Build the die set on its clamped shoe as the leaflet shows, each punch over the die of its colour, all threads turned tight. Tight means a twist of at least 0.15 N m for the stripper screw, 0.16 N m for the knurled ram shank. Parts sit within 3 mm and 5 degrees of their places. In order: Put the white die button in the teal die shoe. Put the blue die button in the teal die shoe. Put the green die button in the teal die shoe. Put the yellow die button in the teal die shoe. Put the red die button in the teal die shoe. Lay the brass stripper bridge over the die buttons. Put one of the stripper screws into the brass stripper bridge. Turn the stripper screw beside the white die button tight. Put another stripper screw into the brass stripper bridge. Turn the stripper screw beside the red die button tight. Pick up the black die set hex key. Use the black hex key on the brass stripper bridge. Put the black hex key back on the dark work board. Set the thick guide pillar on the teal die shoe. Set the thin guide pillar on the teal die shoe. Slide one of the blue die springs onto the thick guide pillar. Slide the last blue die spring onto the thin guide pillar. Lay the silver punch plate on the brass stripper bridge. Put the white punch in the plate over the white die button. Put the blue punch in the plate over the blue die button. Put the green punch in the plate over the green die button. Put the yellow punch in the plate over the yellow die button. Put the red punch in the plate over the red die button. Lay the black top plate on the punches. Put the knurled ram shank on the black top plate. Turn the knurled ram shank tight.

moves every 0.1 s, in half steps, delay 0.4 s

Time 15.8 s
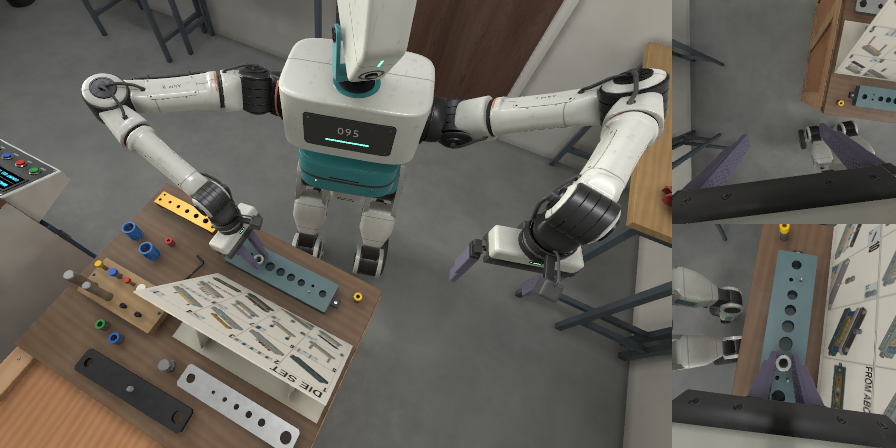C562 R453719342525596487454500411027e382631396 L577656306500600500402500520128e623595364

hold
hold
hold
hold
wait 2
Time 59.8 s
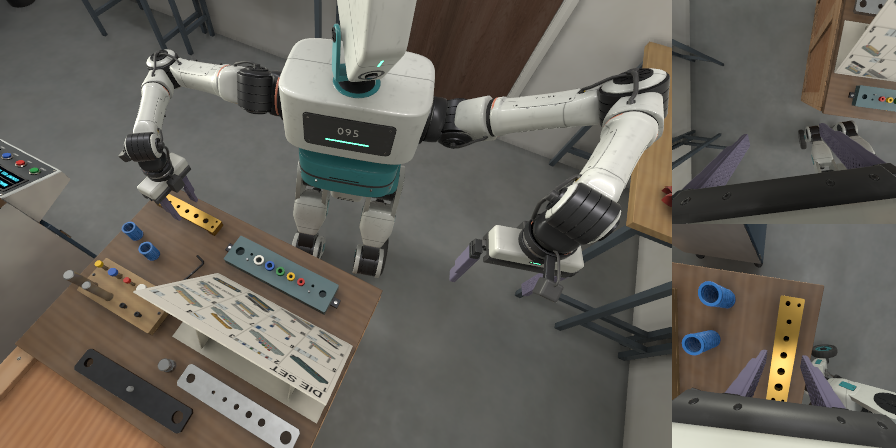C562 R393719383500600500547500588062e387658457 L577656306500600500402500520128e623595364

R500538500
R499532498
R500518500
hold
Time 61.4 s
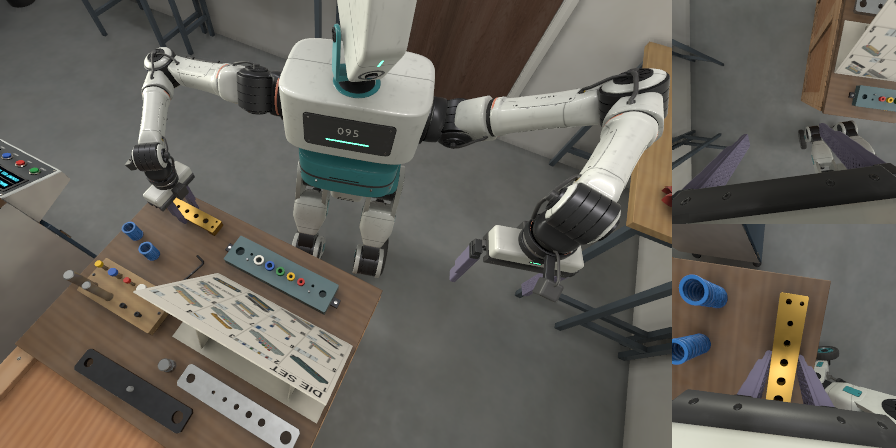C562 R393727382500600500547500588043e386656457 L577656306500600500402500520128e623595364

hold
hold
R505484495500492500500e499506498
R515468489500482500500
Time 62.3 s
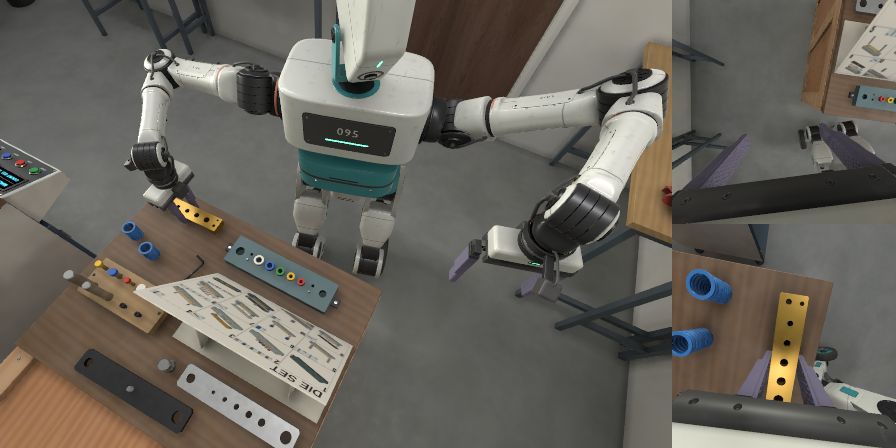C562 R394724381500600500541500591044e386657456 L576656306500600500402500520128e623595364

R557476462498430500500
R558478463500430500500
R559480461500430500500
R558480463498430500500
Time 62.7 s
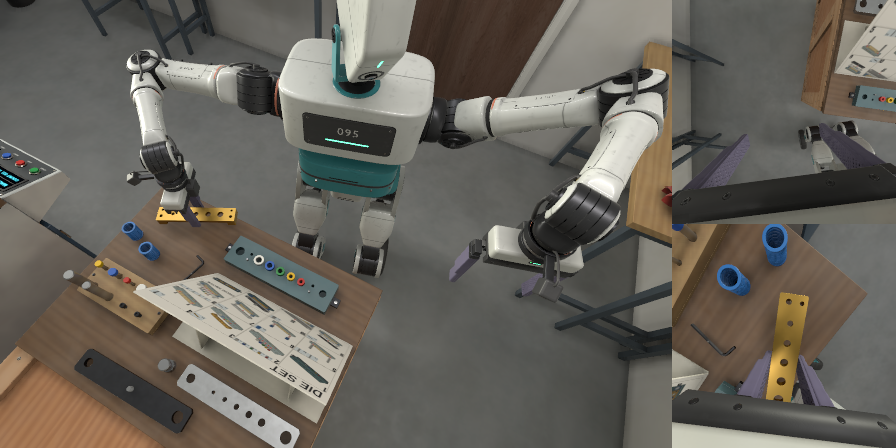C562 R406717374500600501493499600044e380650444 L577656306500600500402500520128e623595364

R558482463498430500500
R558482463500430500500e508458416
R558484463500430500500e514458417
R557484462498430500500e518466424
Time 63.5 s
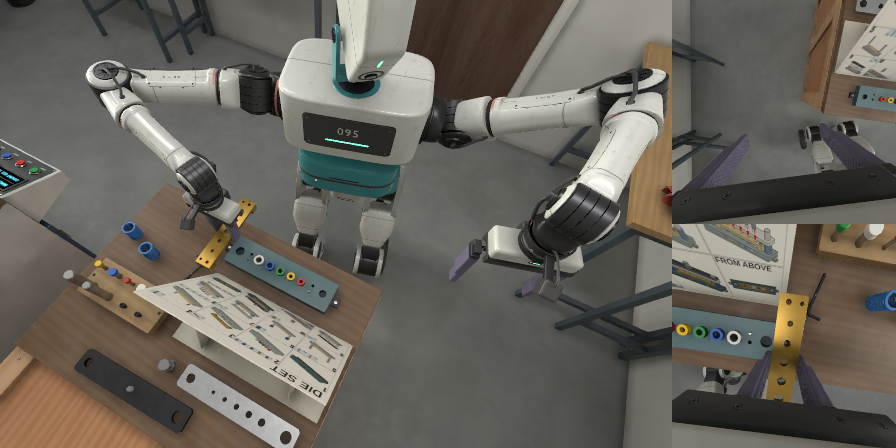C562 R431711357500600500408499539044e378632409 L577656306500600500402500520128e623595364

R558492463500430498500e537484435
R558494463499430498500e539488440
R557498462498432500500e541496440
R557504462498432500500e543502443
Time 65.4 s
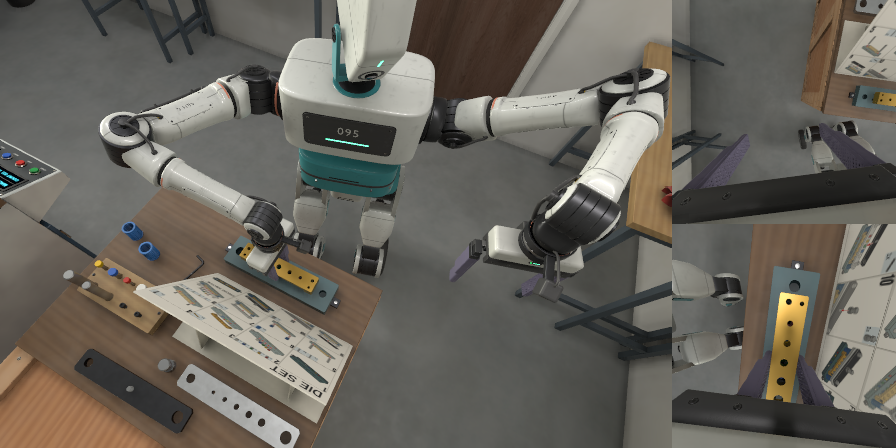C562 R466716335501600500454500411044e401628367 L577656306500600500402500520128e623595364

R502506500
R500508500
R500504500498500500500
R500502500
R500502502
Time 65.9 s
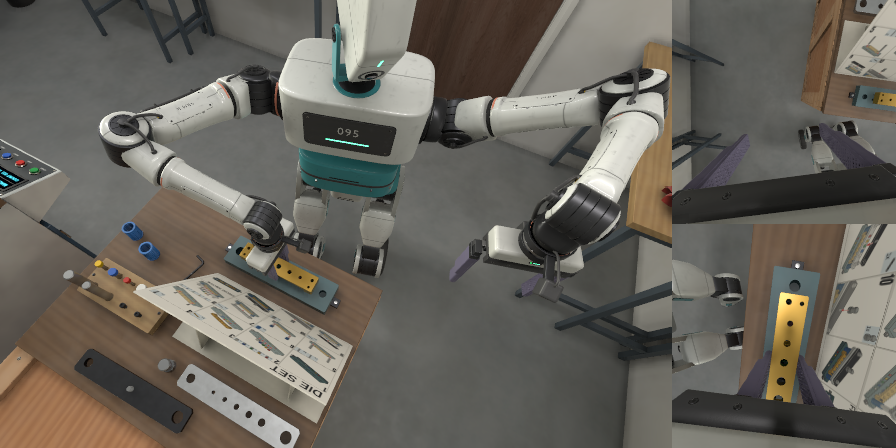C562 R466716335501600500454500411044e401628367 L577656306500600500402500520128e623595364

R500504502
R500504502
hold
R500498502
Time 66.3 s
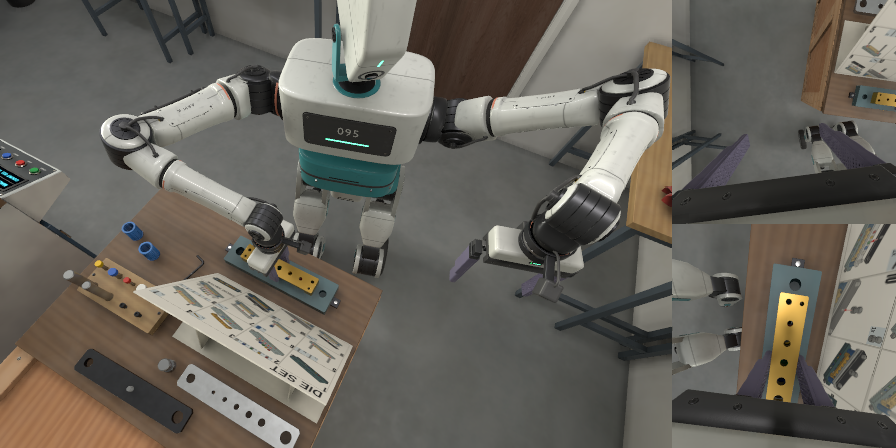C562 R466718335501600499454500411044e401629367 L577656306500600500402500520128e624595364

hold
hold
R500494500
hold
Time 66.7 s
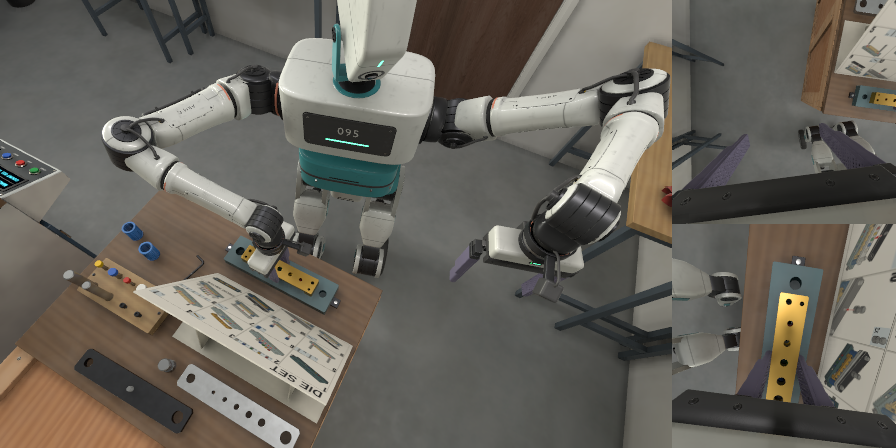C562 R466720335501600500454500411044e401630366 L577656306500600500402500520128e624595364

hold
hold
R500500500500500500510
R500500500500500500509
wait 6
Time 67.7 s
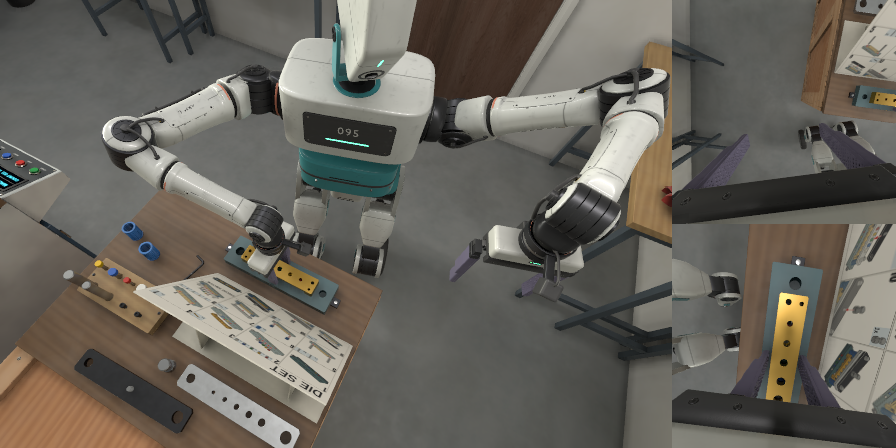C562 R466720335501600499454500411053e401630366 L577656306500600500402500520128e623595364

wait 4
R500482500
R497464503
R484462515
R465468526500500500477
R440472537
R418474542
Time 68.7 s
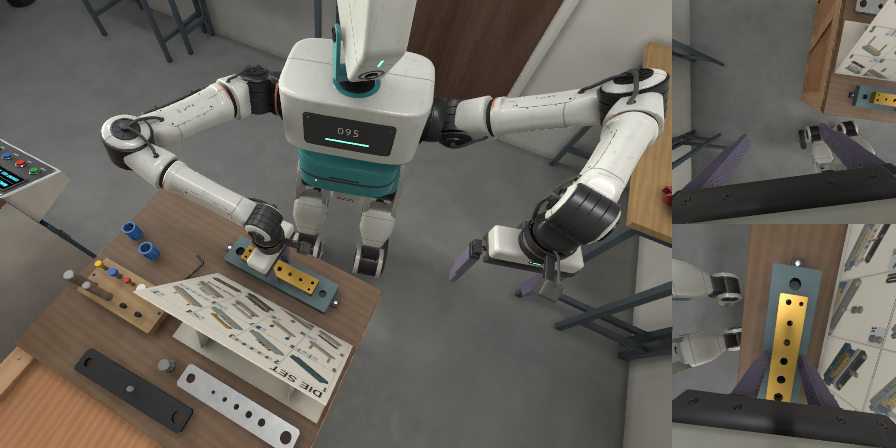C562 R466717335501600499454500411053e401630367 L577656306500600500402500520128e624595364

R407480535
R402484521e451506591
R399486508
R398486496501500502500
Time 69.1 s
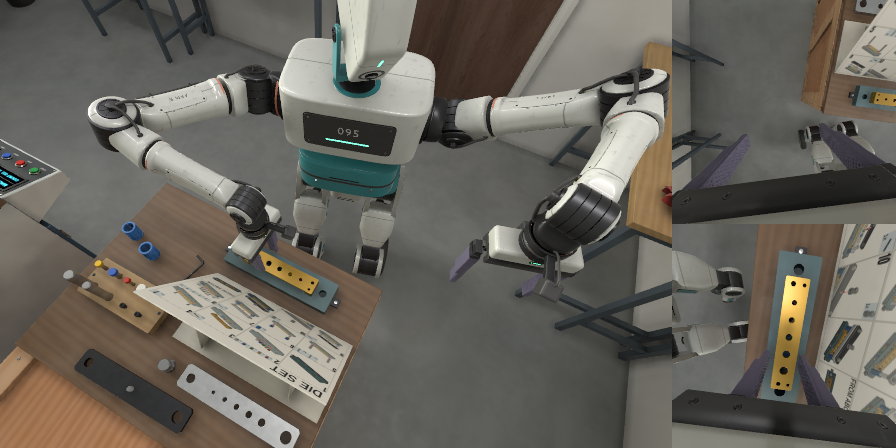C562 R456710341501600499454500411045e393627376 L577656306500600500402500520128e624595364

R397490485
R399492475
R403494466
R405496460
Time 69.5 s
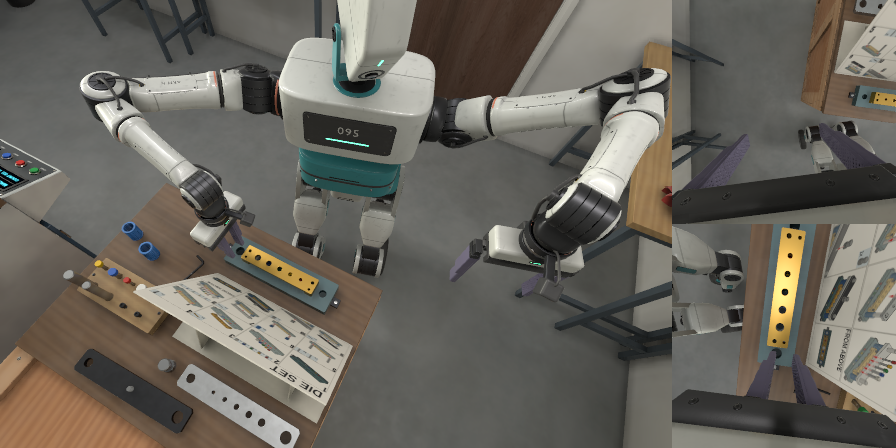C562 R435706345502600499454500411030e382629397 L577656306500600500402500520128e624595364

R406498454e501498496
R409498451e504494484
R412500448e507494471
R413504444e511492464
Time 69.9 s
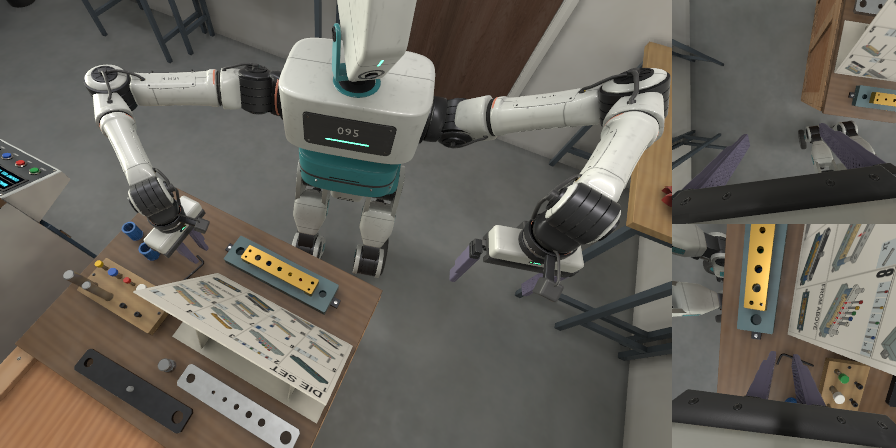C562 R413705339501600500454500411030e379633406 L577656306500600500402500520128e624595364

R416506440e514498452
R419508437e518502443
R421516437
R428520439499500504500
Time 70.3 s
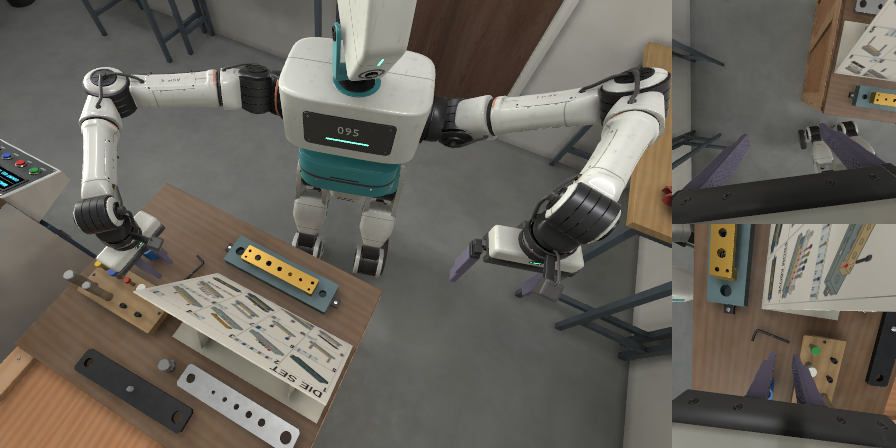C562 R392705329502600500454501411030e379632404 L577656306500600500402500520128e624594364

R447524454
R470526470
R487518485
hold
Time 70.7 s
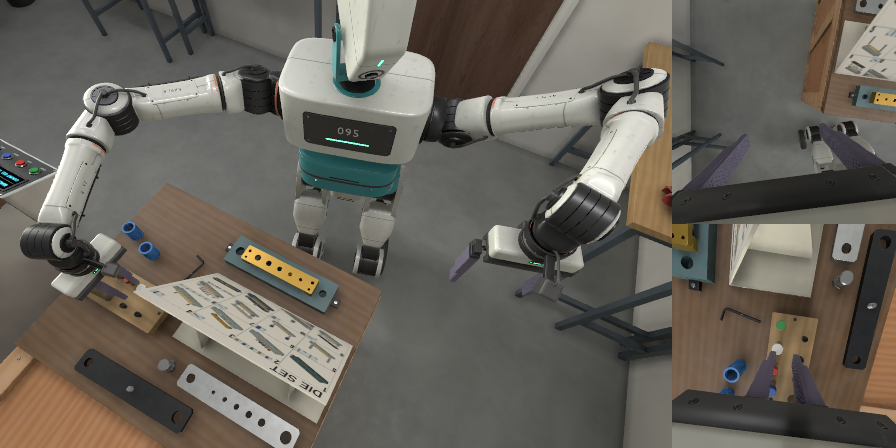C562 R374707316501600500454501411030e383632392 L577656306500600500402500520128e624595364

hold
hold
R500516498
R500532498
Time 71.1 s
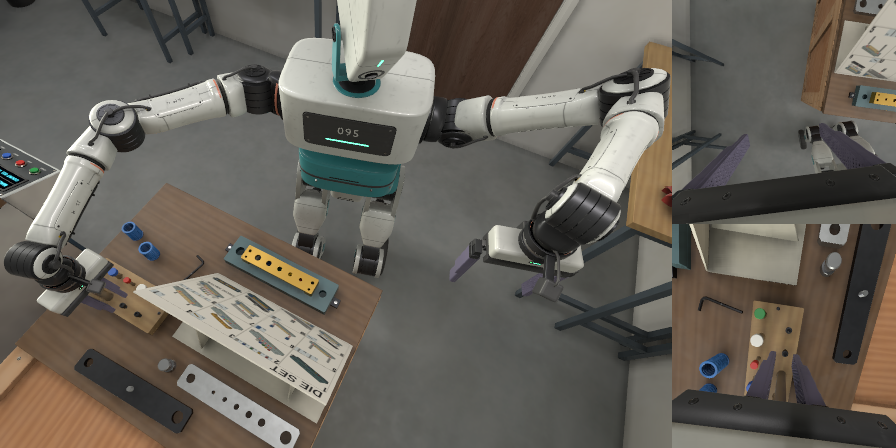C562 R368711311500600500454501411030e387635383 L577656306500600500402500520128e624595364

R502536499
R502530499
R500516498
hold
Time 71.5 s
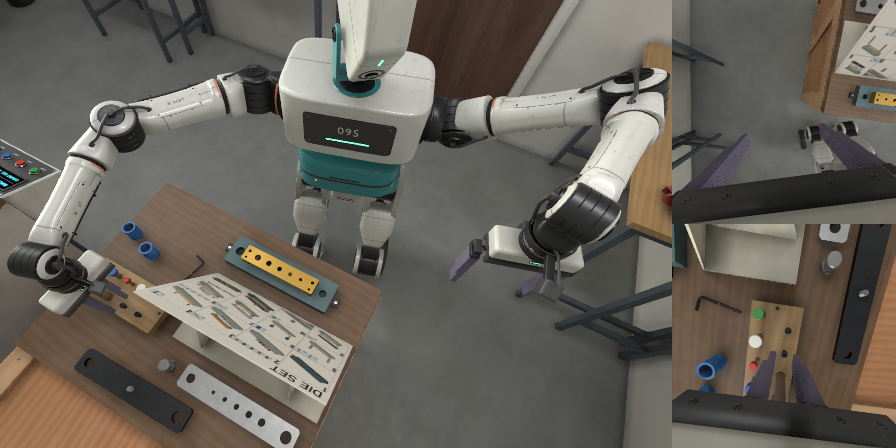C562 R368714310500600500454500411030e387636383 L577656306500600500402500520128e624595364

R500500500
R500500500500500500470
hold
hold
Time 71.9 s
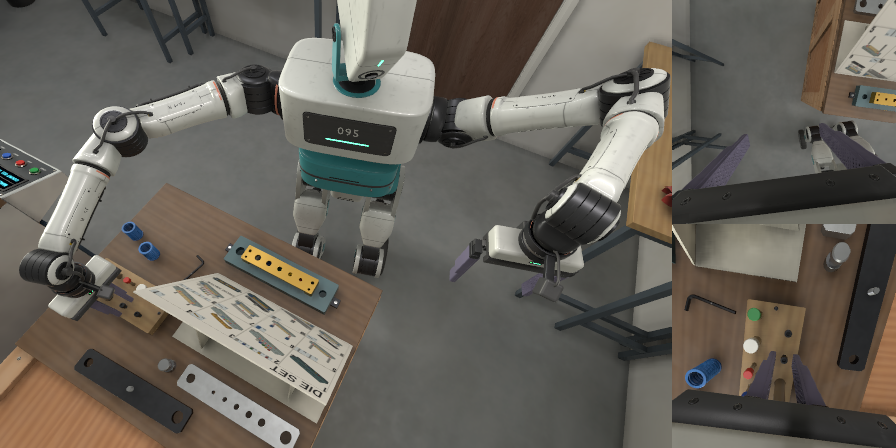C562 R369719310500600500454500411030e388638382 L577656306500600500402500520128e624595364

hold
hold
hold
hold
hold
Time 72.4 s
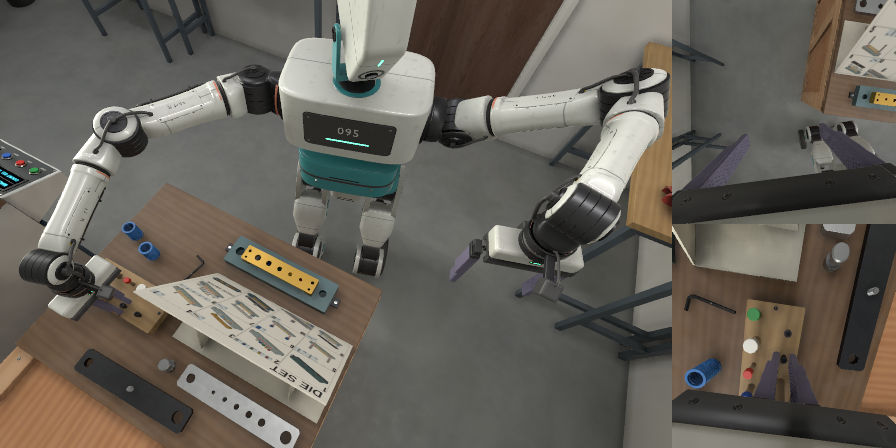C562 R369719310500600500454500411012e388638382 L577656306500600500402500520128e624595364

R500478500
R500454500
R502438500
R507434504
R535440519
R564452532
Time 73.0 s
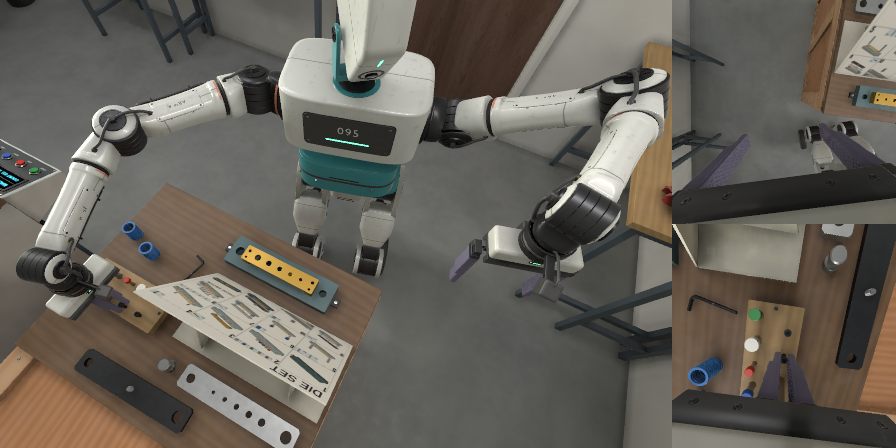C562 R369716310500600500454500411012e388638382 L577656306500600500402500520128e624595364

R582468543e479478551
R591482547e483484545
R597492548e487492538
R599498549
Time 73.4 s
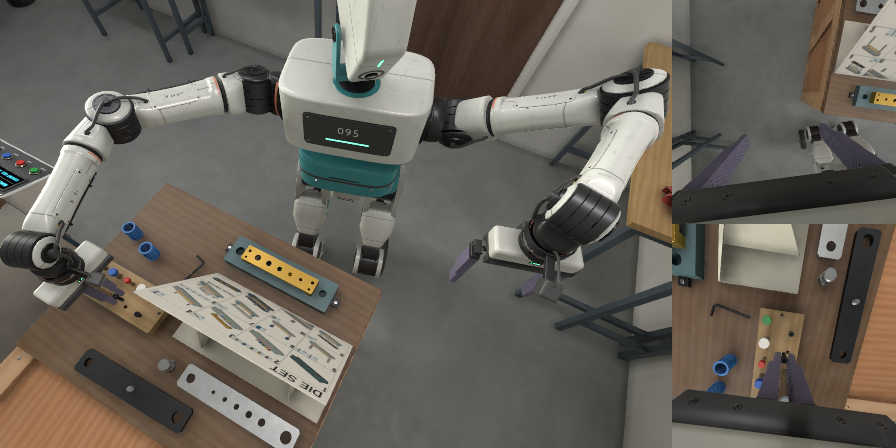C562 R374702312499600500454499411012e386632386 L577656306500600500402500520128e624595364

R599502549
R597506548
R597508548
R599510549
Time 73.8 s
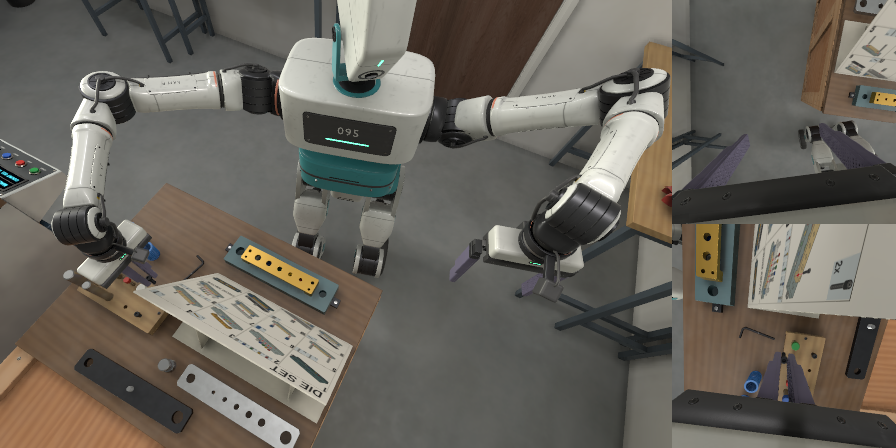C562 R394698322499600499454499411012e382629396 L577656306500600500402500520128e624595364

R599512549e504490493
R597514548
R595516548
R590518545
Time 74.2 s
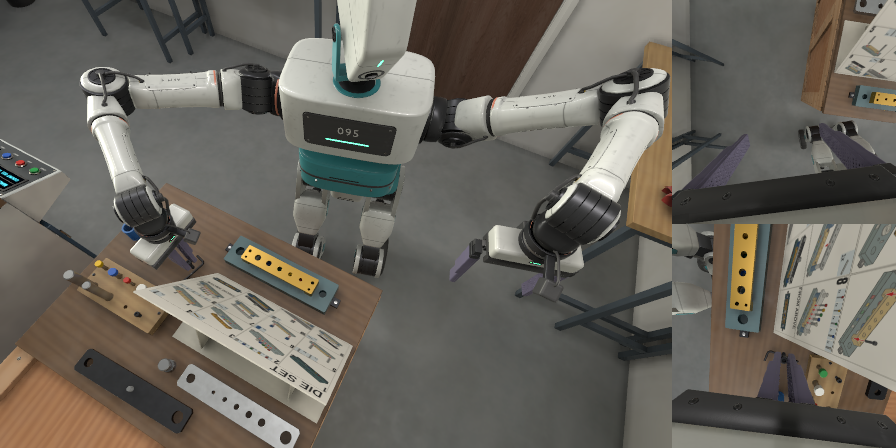C562 R415699333499600499454499411012e381629400 L577656306500600500402500520128e623595364

R572518534
R550518524
R524512512
hold
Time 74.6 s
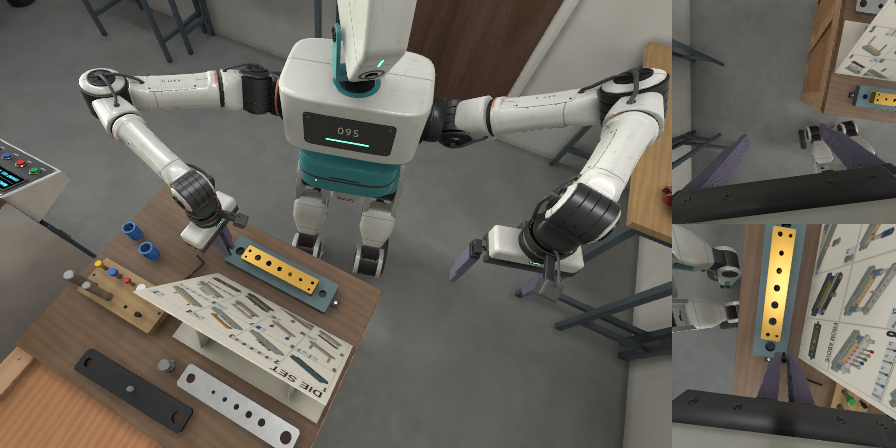C562 R436703343499600500454499411012e382627396 L577656306500600500402500520128e623595364

hold
hold
hold
R500506500
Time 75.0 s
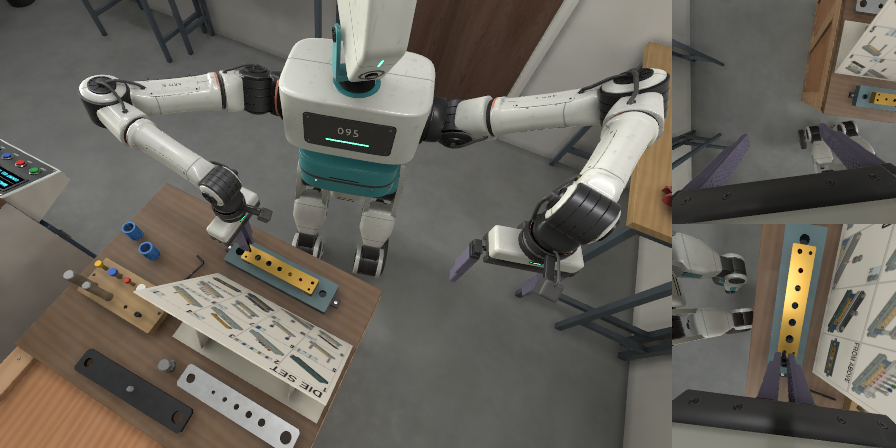C562 R445706348500600500454500411012e385627391 L577656306500600500402500520128e623595364

R500510500
R500510500
R500508500
R500508498
R500506498
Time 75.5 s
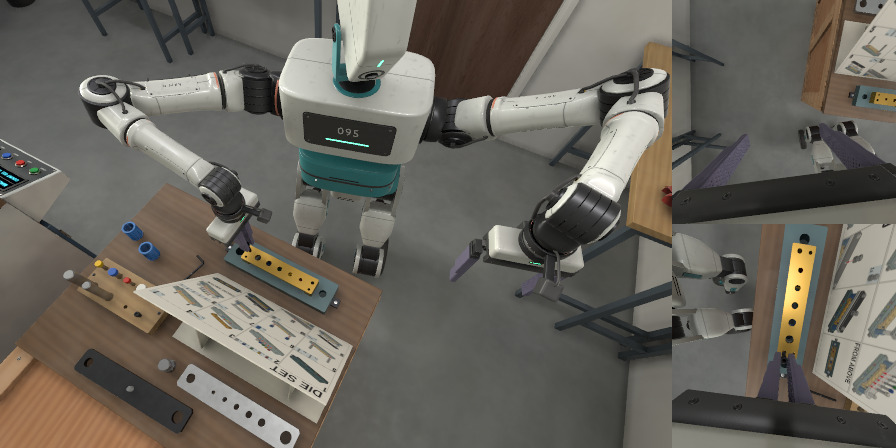C562 R445706348500600500454500411012e385627391 L577656306500600500402500520128e624595364

R500504500
hold
hold
hold
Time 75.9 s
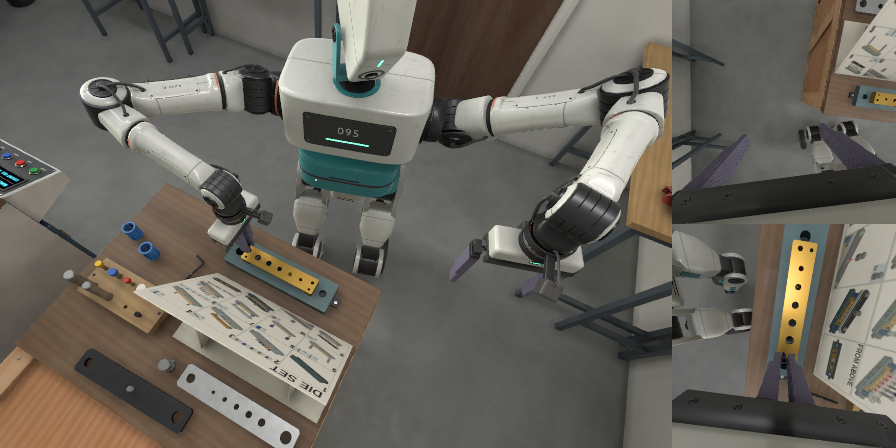C562 R445708347500600500454500411012e385628390 L577656306500600500402500520128e624595364

R500508500
R500516500
R500520500e503500495
R500518500
R500514498
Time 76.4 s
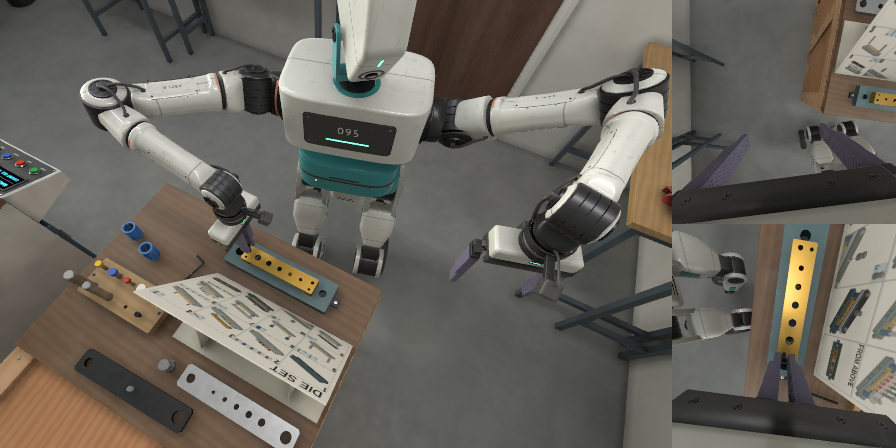C562 R445709348500600500454500411012e385628390 L577656306500600500402500520128e624595364

R500510500
R500504500
hold
hold
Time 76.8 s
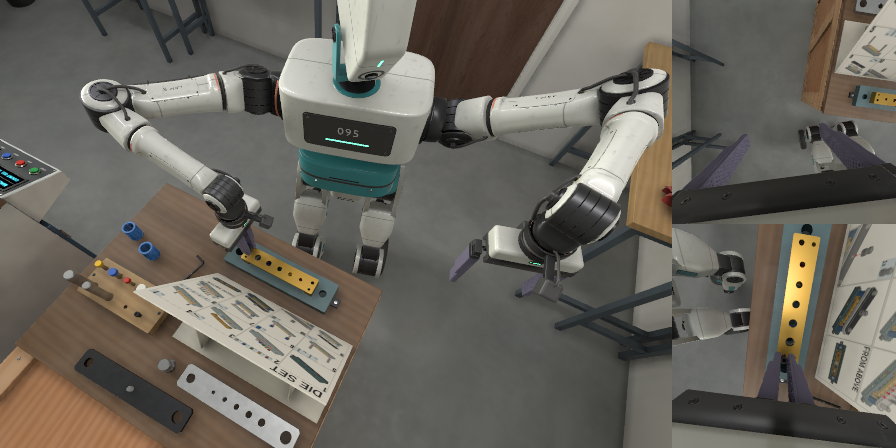C562 R445712347500600500454500411012e385628389 L577656306500600500402500520128e623595364

R500502500500540500500
R500502500500582500500
R500502500500596500500
R500502500500596500500e500494500
R500502500500596500500
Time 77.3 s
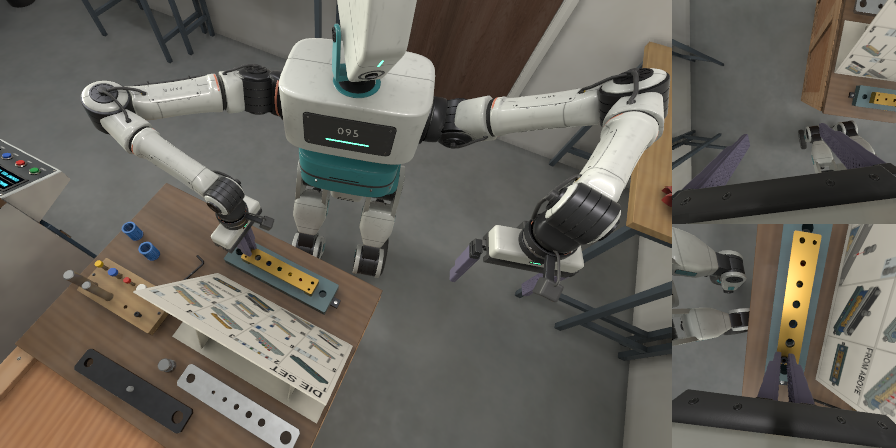C562 R445714347500600500454500411012e385629389 L577656306500600500402500520128e623595364

R500502500500596500500
R500502500500598500500
R500502500500598500500e502496499
R500502500500596500500
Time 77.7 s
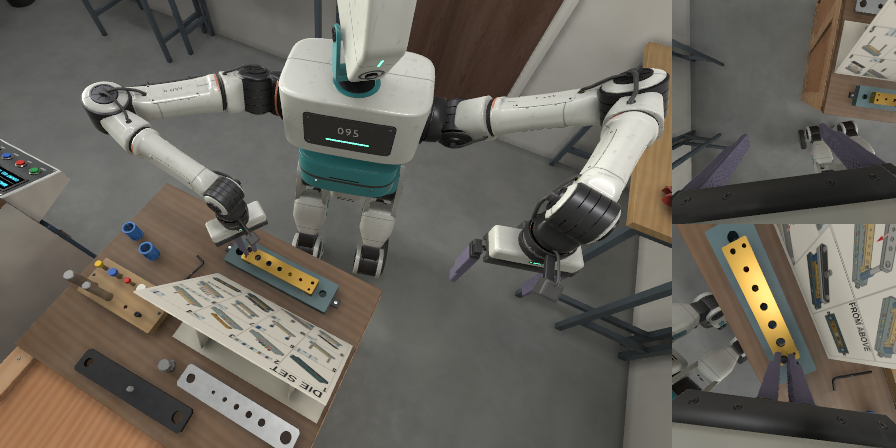C562 R445714347500600500409500458012e385629389 L577656306500600500402500520128e623595364

R500502500500596500500
R500502500500596500500e500496500
R500502500500596500500
R500502500500596500500
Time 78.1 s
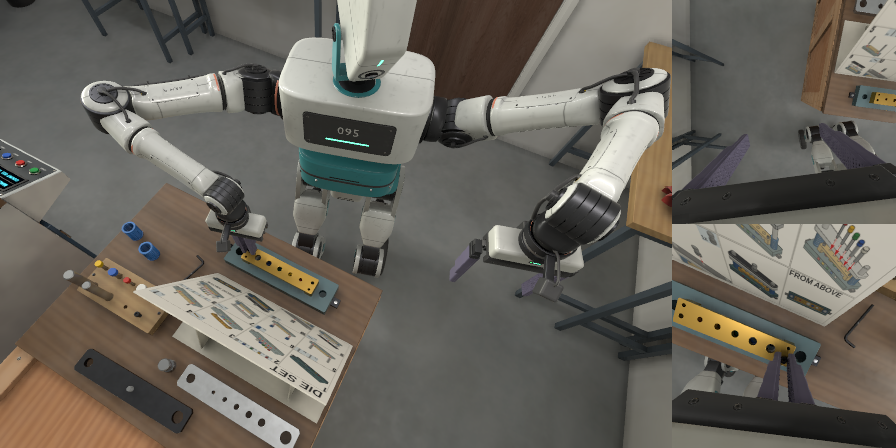C562 R445714347500600500405500531012e385629389 L577656306500600500402500520128e624595364

R500502500500598500500
R500502500500598500500e502494499
R500502500500590500510
R500502500500556500500
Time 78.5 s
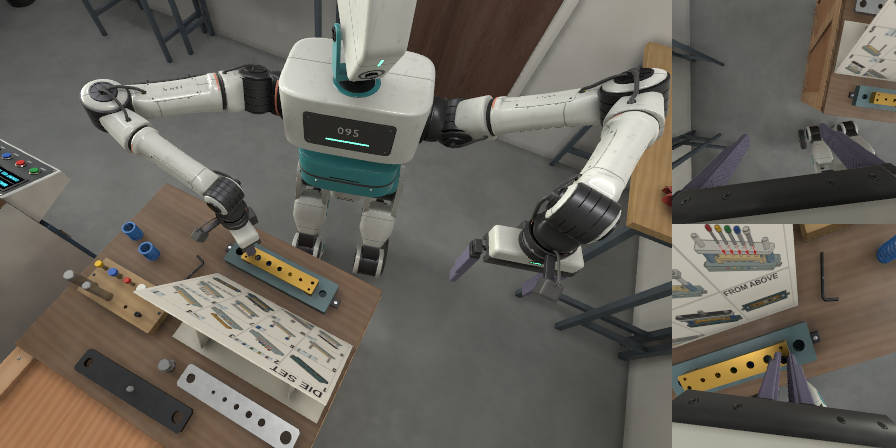C562 R445714347500600500449500586012e385628389 L577656306500600500402500520128e624595364

hold
hold
hold
R500500500
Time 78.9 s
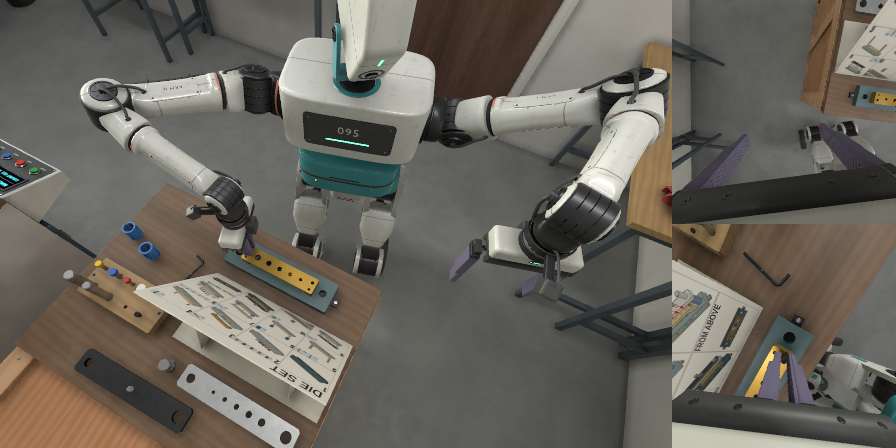C562 R445714348500600500519500598012e385627389 L577656306500600500402500520128e624595364

R500498500500492500500
R500498500500454500500
R500500500500414500500
R500500500500396500500e500498500
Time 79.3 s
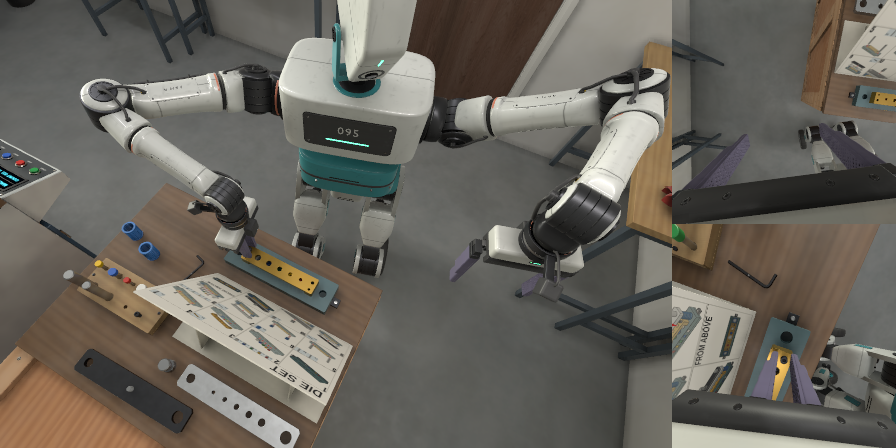C562 R445714348500600500527500596022e385628389 L577656306500600500402500520128e624595364

R500500500500394500500
R500500500500394500500
R500500500500392500500
R500500500500392500500e500498500
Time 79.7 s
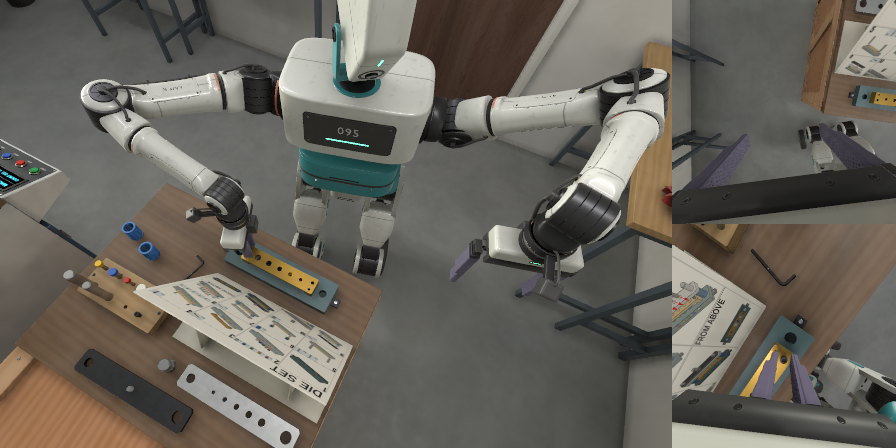C562 R445714348500600500493500600022e385628389 L577656306500600500402500520128e624595364

R500500500500392500500
R500498500500392500500
R500500500500394500500e500502500
R500500500500394500500
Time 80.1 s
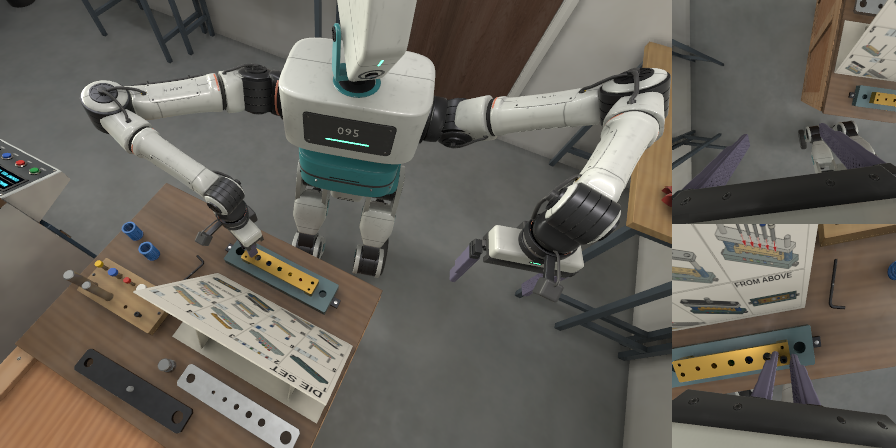C562 R445714348500600500423500564022e385629389 L577656306500600500402500520128e624595364

R500500500500392500500
R500500500500392498500e500500502
R500500500500394498500
R500498500500394500500
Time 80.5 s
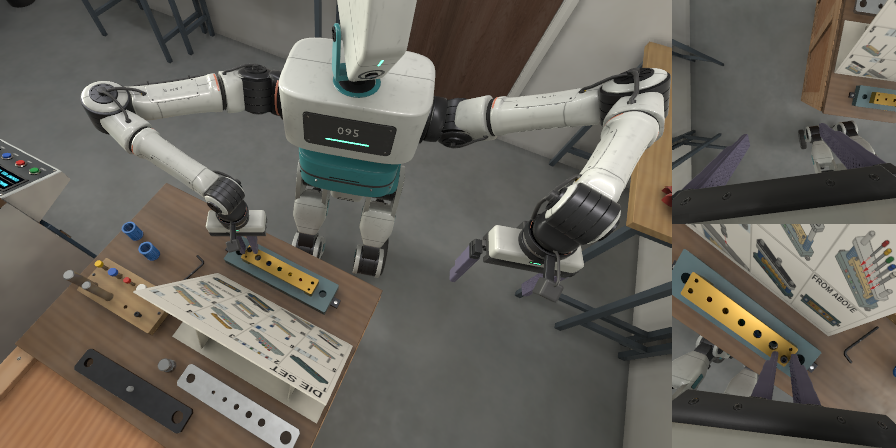C562 R445714348500600500401500488022e385629389 L577656306500600500402500520128e624595364

R500500500500392500500e500500500
R500500500500392500500
R500500500500392500500
R500500500500392500500e500500500
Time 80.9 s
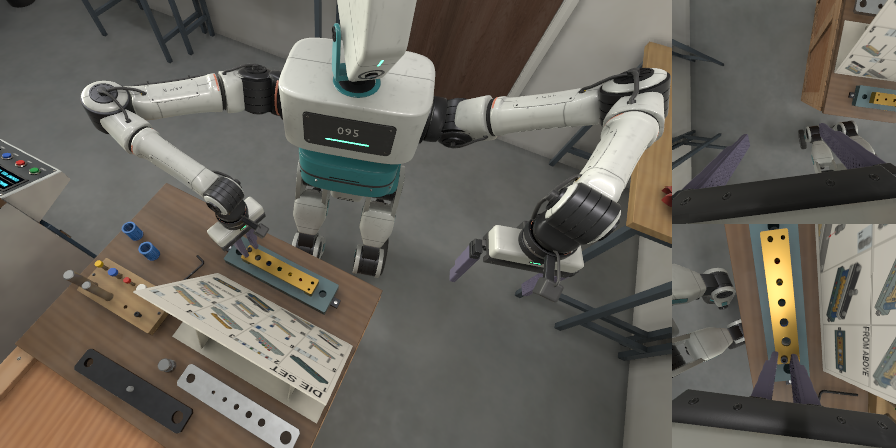C562 R445714348500600500440500420022e385629389 L577656306500600500402500520128e624595364

R500500500500394500500
R500498500500394500500
R500500500500392500500e500500500
R500500500500392500500
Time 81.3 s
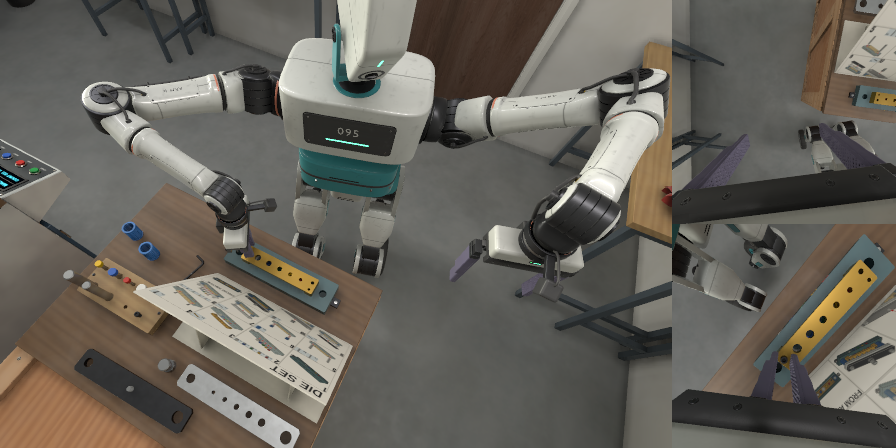C562 R445713348500600500518500402022e385630389 L577656306500600500402500520128e623595364

R500500500500394500500
R500500500500394500500e500500500
R500500498500392500500
R500498498500392500500
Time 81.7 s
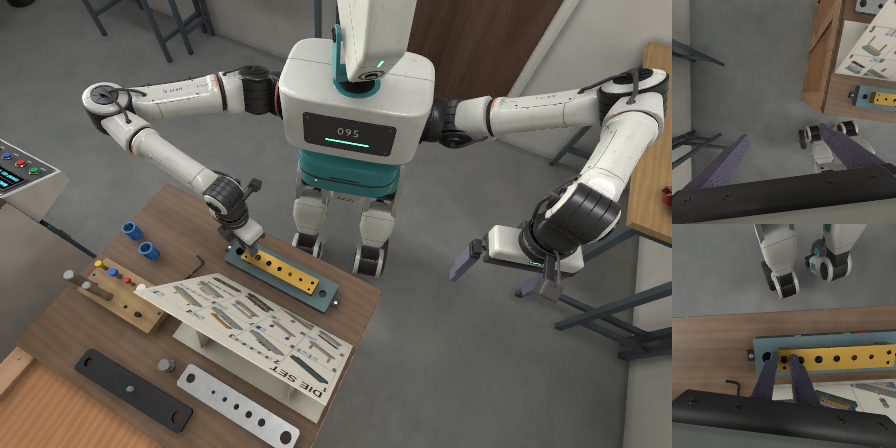C562 R445713348500600500584500446022e385630389 L577656306500600500402500520128e623595364

R500500500500400500500e498500501
R498500501500438500500
R500500500
hold
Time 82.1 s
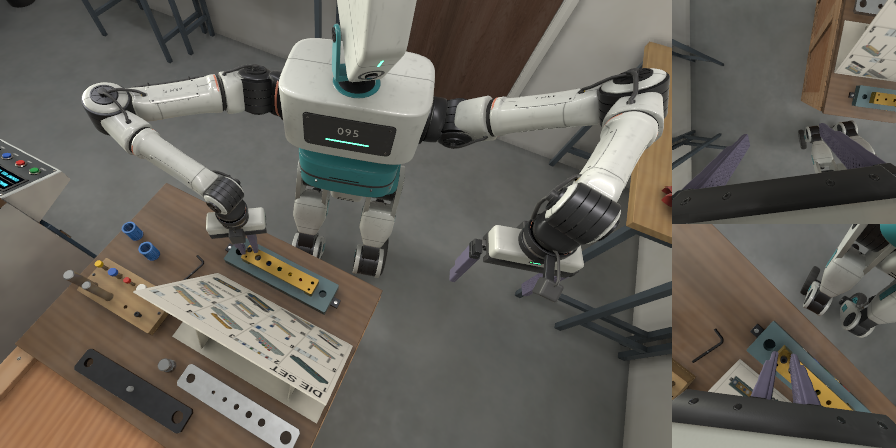C562 R445713348500600500597500523022e385630389 L577656306500600500402500520128e623595364

R500500500500500500478
hold
hold
hold
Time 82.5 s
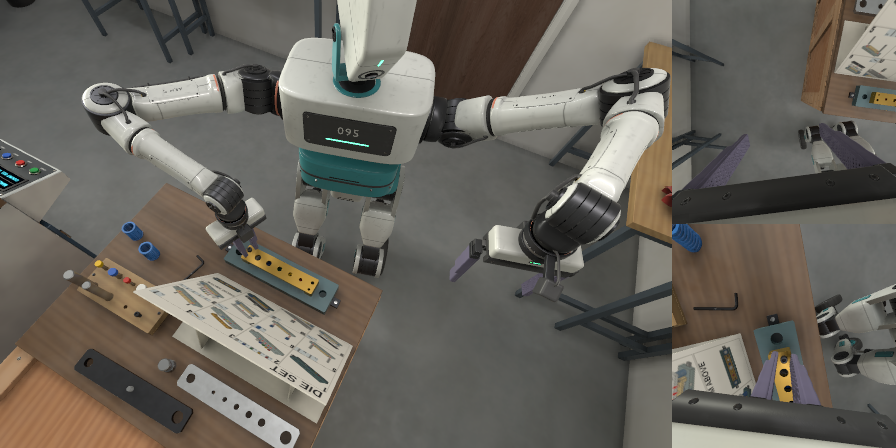C562 R445713348500600500575500566022e385630389 L577656306500600500402500520128e624595364

hold
hold
R500500500500546500500
R500500500500590500500
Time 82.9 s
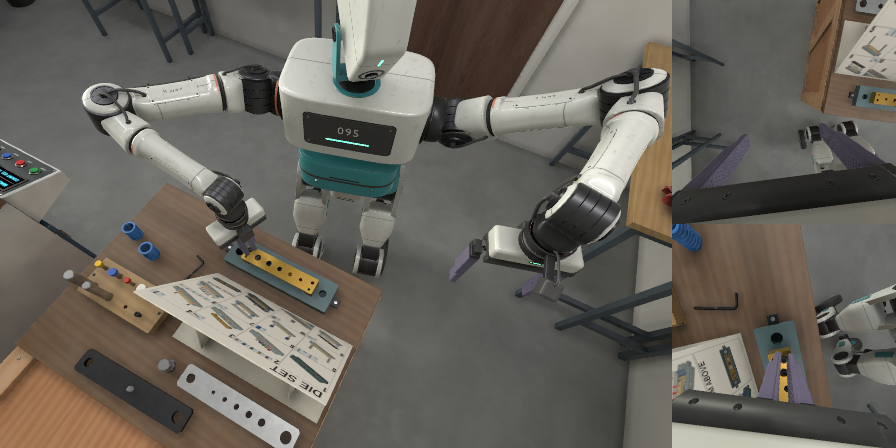C562 R445713348500600500575500566011e385631389 L577656306500600500402500520128e624595364

R500500500500606500500e505494497
R500500500500606500500
R500500500500606500500
R500500500500608500500
R500500500500608500500e502494499
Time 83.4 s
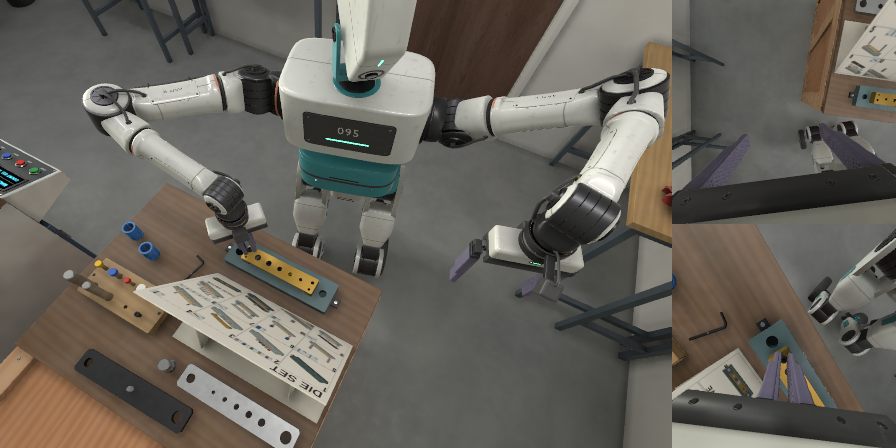C562 R445713348500600500596500528011e384631389 L577656306500600500402500520128e624595364

R500500500500608500500
R500500500500608500500
R500500500500606500500
R500500500500606500500e502494499
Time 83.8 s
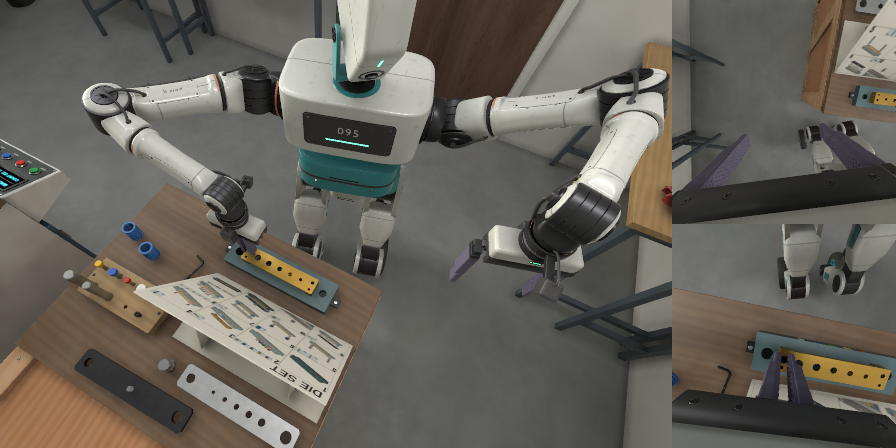C562 R445713348500600500586500449011e384631389 L577656306500600500402500520128e623595364

R500500500500608500500
R500500500500608500500
R500500500500608500500
R500500500500608500500e500494500
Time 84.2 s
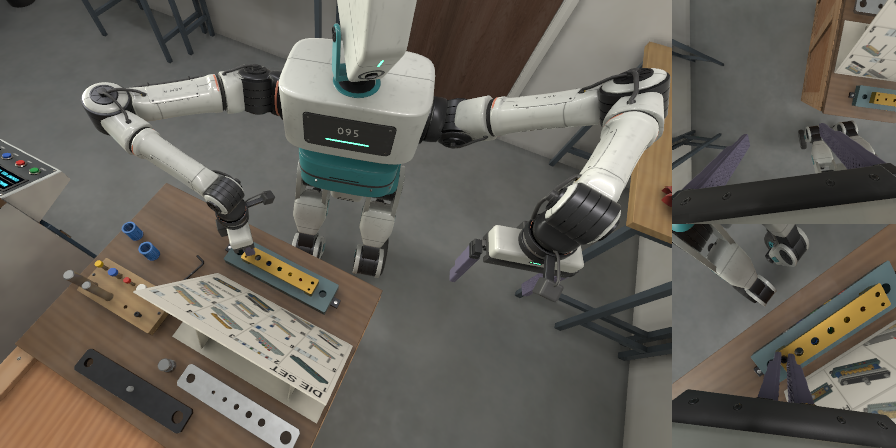C562 R445713348500600500523500403011e385630389 L577656306500600500402500520128e623595364

R500500500500606500500
R500500500500606500500
R500500500500608500500e500496500
R500500500500608500500
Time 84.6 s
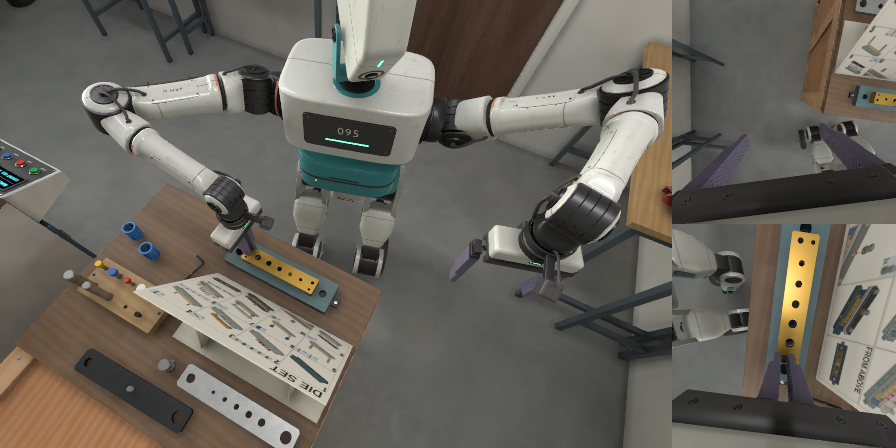C562 R445713347500600500444500417011e385630389 L577656306500600500402500520128e623595364

R500500500500608500500
R500500500500608500500e500498500
R500500500500606500500
R500500500500606500500e500494502
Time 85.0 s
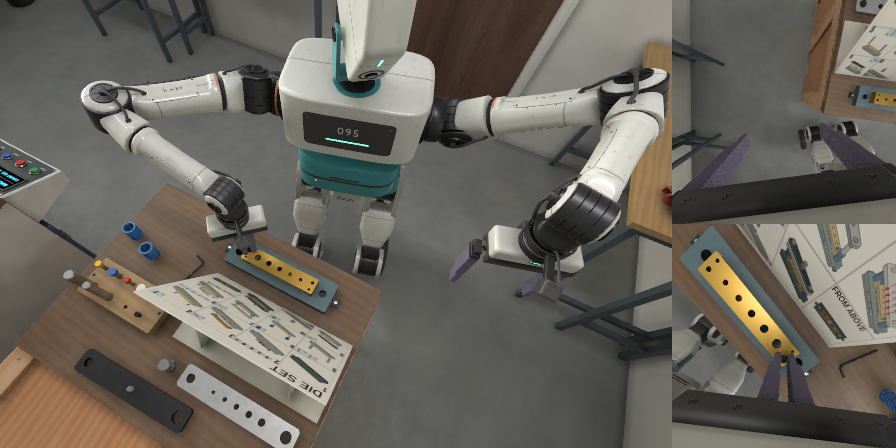C562 R445713347500600500401500483011e385629389 L577656306500600500402500520128e623595364

R500500500500608500500
R500500500500608500500
R500500500500608500500e500496500
R500500500500608500500
